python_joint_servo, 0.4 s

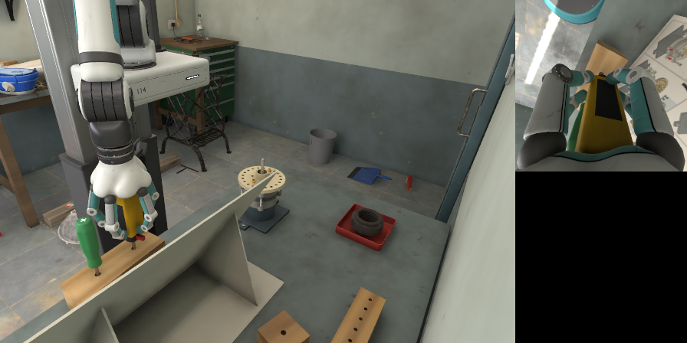R joints 41 32 124 -1 25 -15, 371 -277 986, -1 0 -100, 90 -43 -1, 40, tips 0 -31 146, 25 -8 144, 15 21 145, -16 22 145, -29 -10 145. Torso joints 843. Base. Camera 852 -571 1408, -46 73 -50, 83 55 4
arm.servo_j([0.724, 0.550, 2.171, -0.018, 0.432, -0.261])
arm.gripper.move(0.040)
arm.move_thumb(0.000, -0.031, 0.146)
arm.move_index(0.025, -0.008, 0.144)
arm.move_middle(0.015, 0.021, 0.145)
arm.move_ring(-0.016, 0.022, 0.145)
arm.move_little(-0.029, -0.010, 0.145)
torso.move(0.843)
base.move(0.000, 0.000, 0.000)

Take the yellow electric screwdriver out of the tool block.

arm.servo_j([0.725, 0.519, 2.178, -0.004, 0.452, -0.275])
arm.gripper.move(0.025)
arm.move_thumb(0.000, -0.002, 0.129)
arm.move_index(-0.008, 0.002, 0.120)
arm.move_middle(-0.005, -0.008, 0.120)
arm.move_ring(0.005, -0.007, 0.120)
arm.move_little(0.007, 0.004, 0.119)
